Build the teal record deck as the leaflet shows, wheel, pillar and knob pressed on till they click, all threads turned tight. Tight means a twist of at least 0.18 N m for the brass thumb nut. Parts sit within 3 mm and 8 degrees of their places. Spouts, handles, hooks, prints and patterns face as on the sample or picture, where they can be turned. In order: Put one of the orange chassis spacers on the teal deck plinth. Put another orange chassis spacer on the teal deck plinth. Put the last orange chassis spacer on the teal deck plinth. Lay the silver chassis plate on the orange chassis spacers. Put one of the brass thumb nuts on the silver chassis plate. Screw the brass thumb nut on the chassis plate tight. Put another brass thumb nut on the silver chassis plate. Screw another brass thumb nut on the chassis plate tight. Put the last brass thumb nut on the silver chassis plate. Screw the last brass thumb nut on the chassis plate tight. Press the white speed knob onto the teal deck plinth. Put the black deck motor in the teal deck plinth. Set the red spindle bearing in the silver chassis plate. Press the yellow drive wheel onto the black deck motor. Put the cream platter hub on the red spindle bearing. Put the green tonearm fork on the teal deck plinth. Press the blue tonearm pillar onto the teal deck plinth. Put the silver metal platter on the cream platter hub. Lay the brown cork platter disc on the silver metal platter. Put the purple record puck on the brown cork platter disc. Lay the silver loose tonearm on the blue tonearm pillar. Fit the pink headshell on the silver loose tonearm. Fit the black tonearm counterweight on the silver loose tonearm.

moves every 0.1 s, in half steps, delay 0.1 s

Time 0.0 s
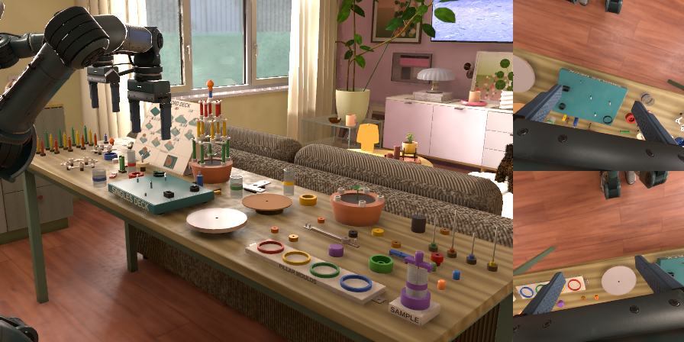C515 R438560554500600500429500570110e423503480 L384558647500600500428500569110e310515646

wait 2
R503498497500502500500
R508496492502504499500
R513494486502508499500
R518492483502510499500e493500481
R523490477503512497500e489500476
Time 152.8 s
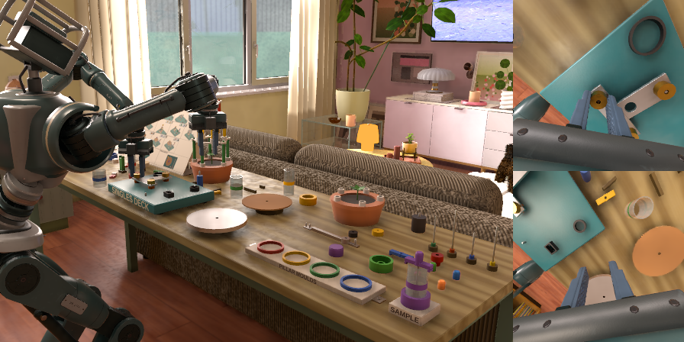C515 R462595654500600500595500532033e462537579 L395624691500600501593500464025e338532722

L498500499500608500500
L498500499501608502500
L498500499501608502500e495518512
L498500499498608501500
L498500499498608501500e494518510
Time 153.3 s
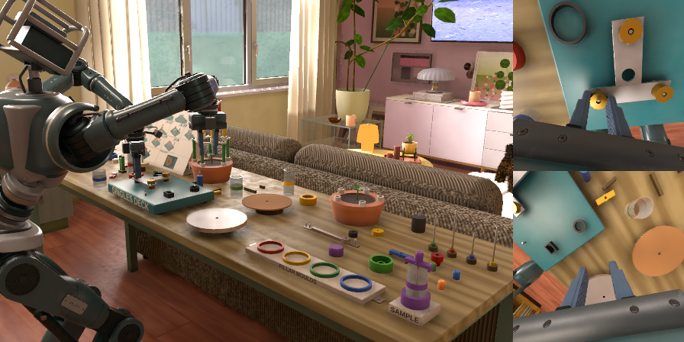C515 R462595654500600500595500532033e462537579 L395624691500600501517501401025e337538726

L498502499500608500500
L498502499500608500500
L498502499501608502500e500514506
L498502499501608502500
L498502499500608500500
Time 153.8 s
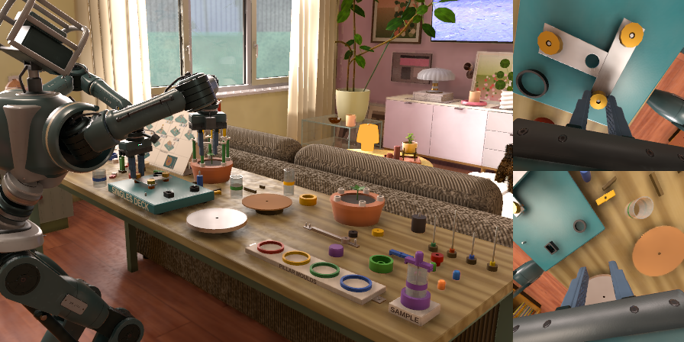C515 R462595654500600500595500532033e462537579 L395624691500600501424501435025e336542728

L498502499498608501500e495512505
L498502499501608502500
L498502499501608502500
L498502499498608501500
L498502499498608501500e499510502
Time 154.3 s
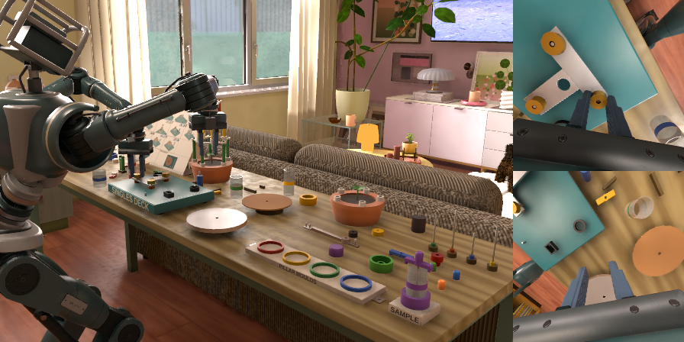C515 R462595654500600500595500532033e462537579 L395624691500600501405500532025e335546729

L498502499501608502500
L498502499501608502500
L498500499500608500500
L498500499500608500500e499506502
L498500499501608502500
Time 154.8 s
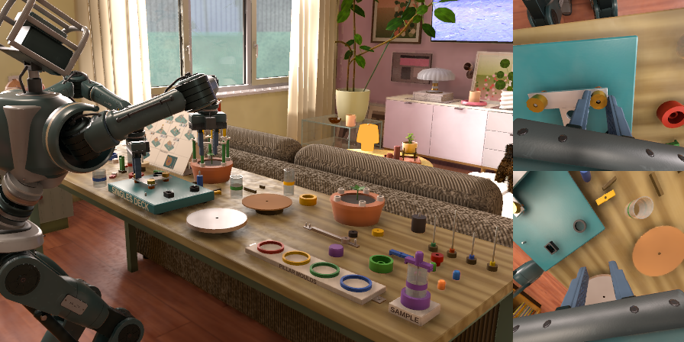C515 R462595654500600500595500532033e462537579 L395624691501600501479500598025e335549730

L498500499501600502500
L498500499500562500500
hold
hold
hold
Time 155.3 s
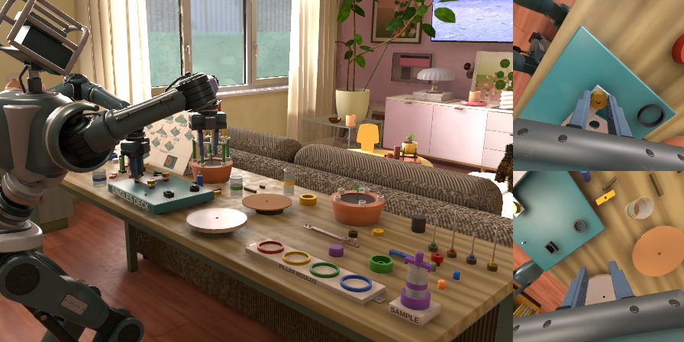C515 R462595654500600500595500532033e462537579 L395624691501600501537499593025e335550731

L498500499499486502509
L498502499499468502500e503492497
L500502500500432500500
L502500499500400500500
L500498500500388500500e503488495
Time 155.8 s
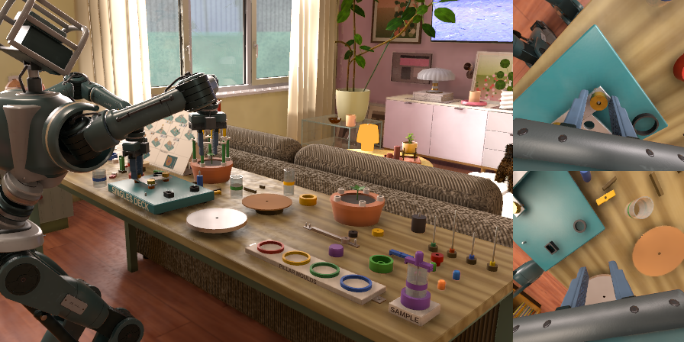C515 R462595654500600500595500532033e462537579 L395624691500600500499500600034e335549730

L500498500500386500500
L500500500500386500500
R500500500 L500500500500386500500e503486495
L500500500500386500500
L500500500500386500500
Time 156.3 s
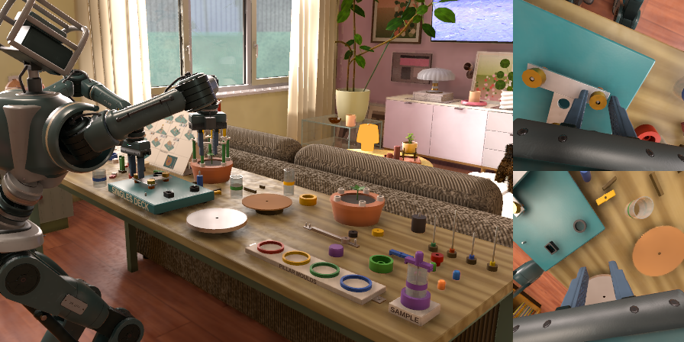C515 R462595654500600500595500532033e462537579 L395624691500600501411500546034e335545729

L500500500500386500500e503486495
L500500500500386500500
L500500500500386500500
L500500500500386500500e504484493
L500500500500386500500
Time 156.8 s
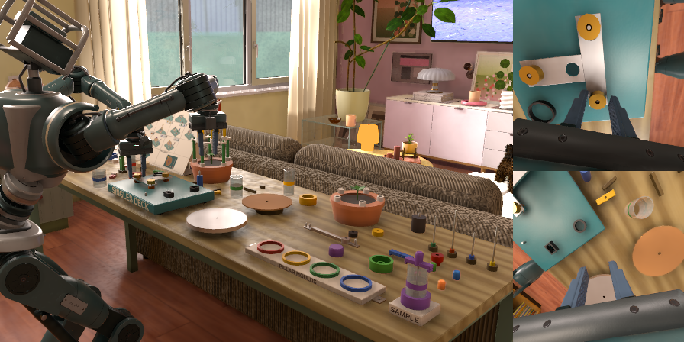C515 R462595654500600500595500532033e462537579 L395624691500600501418500442034e336542728

L500500500500386500500e504482491
L500500500500386500500
L502498499500386500500
L500500500500386500500e504480491
L500500500500386500500
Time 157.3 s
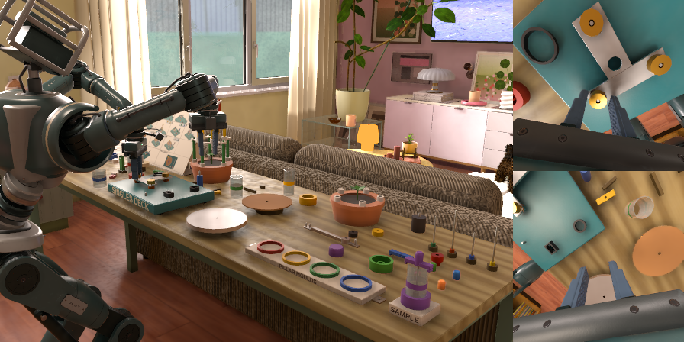C515 R462595654500600500595500532033e462537579 L395624691500600500513500401034e337537725

L500500500500386500500
L500500500500386500500
L500500500500386500500e508474483
L500500500500386500500
L500500500500386500500
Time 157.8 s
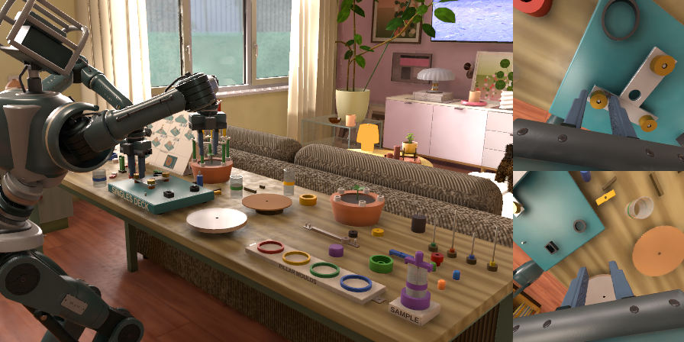C515 R462595654500600500595500532033e462537579 L395624691500600500594500466034e339531722

L500500500500386500500
L500500500500386500500
L500500500501394502500e510472475
L500500500500434500500
L500498500500478500500
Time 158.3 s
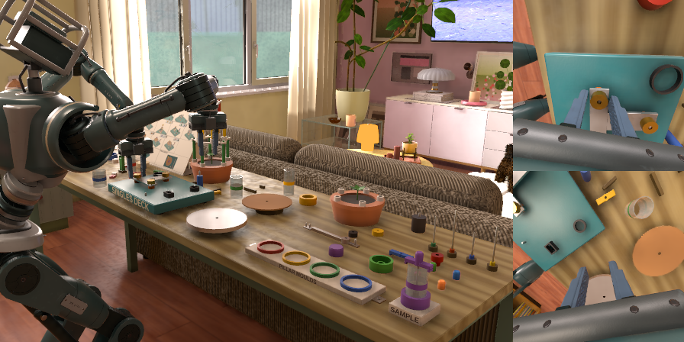C515 R462595654500600500595500532033e462538579 L395624691500600501578500562034e341525716

hold
hold
L500502500500514500489
L500502500500532500500
L500500500500566500500
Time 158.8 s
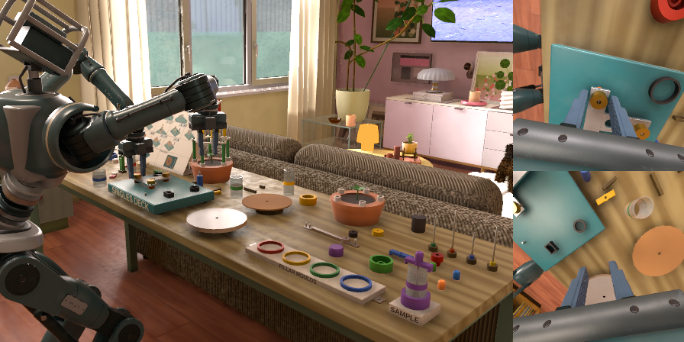C515 R462595654500600500595500532033e462538579 L395624691500600500580500559027e341525717

L500500500500598500500
L500500500500612500500
L500500500500614500497
L499500498500614500500e494520516
L499500498500614500500
